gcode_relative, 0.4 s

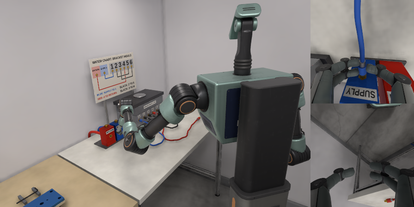R 383 -258 22, 37 -3 -93, 1 100 -3, 30, tips 0 -24 129, 12 23 130, -12 23 131. L 571 480 65, 33 13 -93, -60 79 -11, 11, tips 0 16 129, 12 -12 130, -12 -14 131. Base. Camera -677 495 689, 93 -18 -34, -21 -98 -6

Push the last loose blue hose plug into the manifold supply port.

T1 G91 G1 X-0.4 Y-0.6 Z0.0 A0.0 B0.0 C0.0 S30.5
T2 G91 G1 X13.4 Y11.4 Z0.8 A0.0 B0.0 C0.0 S0.0
M100 (base) -0.3 -0.3 0.0
